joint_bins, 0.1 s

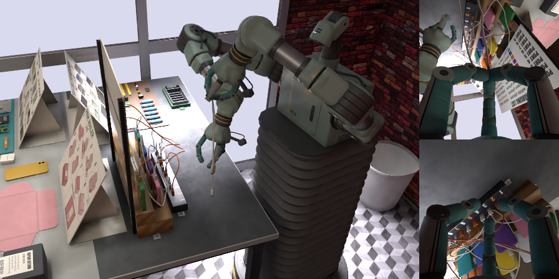R joints 114 25 -117 131 94 -77 120, 438 -73 163, 37 8 -93, 91 19 38, 29, tips 0 -23 147, 20 11 146, -19 12 147. L joints 131 26 -89 83 -92 101 68, 509 47 506, 31 -36 -88, 80 59 4, 0, tips 0 7 134, 7 -4 133, -7 -4 133. Torso joints 371. Base. Camera 1034 944 1116, -41 -70 -59, -87 49 3

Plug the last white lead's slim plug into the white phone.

128 128 128 128 128 128 128 54 128 128 128 128 128 128 128 128 128 128 128 128 128 128 128 128 0 128 128 128 128 128 128 128 128 128 128 128 128 128
